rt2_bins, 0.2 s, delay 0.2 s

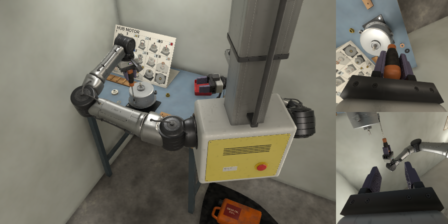R 452 63 1008, -3 100 0, -100 -3 0, 56. L 495 404 1068, 0 0 -100, -39 92 0, 29. Base. Camera -668 272 1922, 72 -3 -69, -8 -100 -4

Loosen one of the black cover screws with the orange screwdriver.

0 128 128 128 128 128 128 104 129 128 128 127 129 217 193 128 128 128
